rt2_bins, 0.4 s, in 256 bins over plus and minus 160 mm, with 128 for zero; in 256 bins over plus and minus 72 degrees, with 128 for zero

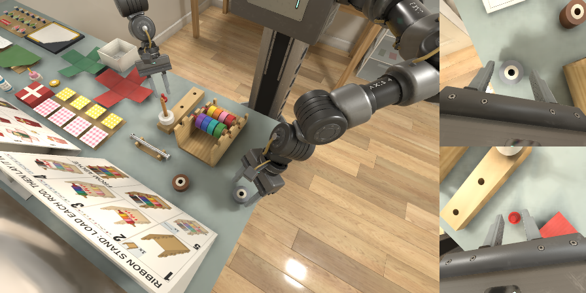R 529 -197 860, 22 40 -89, 87 -50 -1, 34. L 676 244 865, 39 -22 -89, -50 -87 0, 66. Camera 903 304 1437, -45 -29 -84, -58 81 3

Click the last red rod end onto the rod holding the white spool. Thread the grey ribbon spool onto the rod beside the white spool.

0 128 128 121 127 127 128 255 128 128 112 128 128 128 103
